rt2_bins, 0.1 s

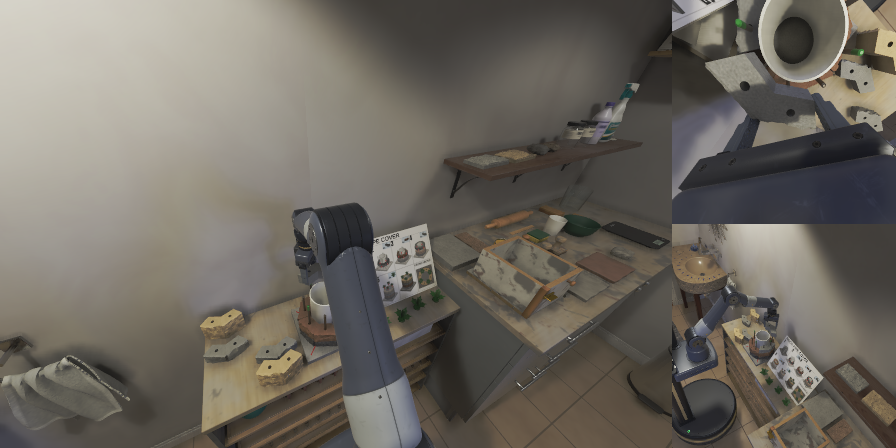R 613 -37 234, 1 -1 -100, -78 63 -1, 78. Base. Camera 24 117 829, 77 -34 -54, -40 -92 0

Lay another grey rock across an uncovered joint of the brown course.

0 129 128 122 128 128 128 115 128 128 128
